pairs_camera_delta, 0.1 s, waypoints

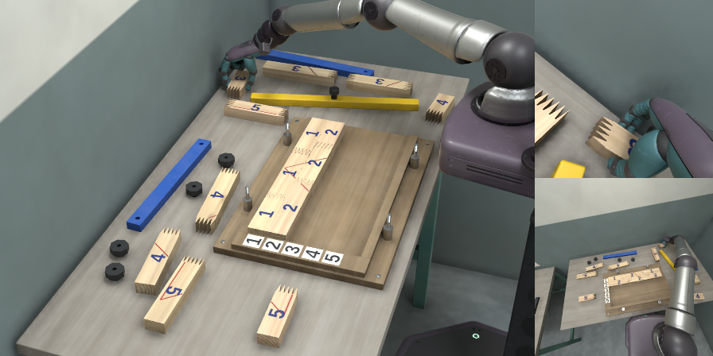R -80 -255 2289, -8 79 61, -96 -23 16, 37, tips 15 18 125, 24 70 125, 6 71 125, -10 40 65, -21 39 59. Base. Camera 1148, -2 -81 -59

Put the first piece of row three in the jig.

position x=+0 y=+0 z=+1 rotation rx=+0.2 ry=+0.6 rz=+0.0 grip=-16 thumb thumb_x=+4 thumb_y=+41 thumb_z=-15 index index_x=-2 index_y=-19 index_z=-6 middle middle_x=-1 middle_y=-18 middle_z=-7 ring ring_x=+0 ring_y=+0 ring_z=-2 little little_x=+1 little_y=+0 little_z=-2 | base forward=+0 left=+0 turn_left=+0.0
